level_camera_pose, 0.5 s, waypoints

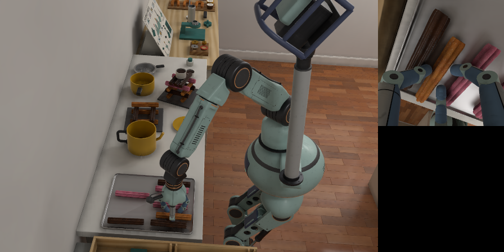R -4 1161 931, 1 100 0, 5 0 100, 35, tips 0 -25 147, 22 13 146, -22 13 147. Base. Camera 2036, 3 63 78, 100 -5 0
R499790483501600500505500600035t500500500i500500500m500500500 B500500500

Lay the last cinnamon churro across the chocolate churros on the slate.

R499790483501600500505500600027i496498500m504497500
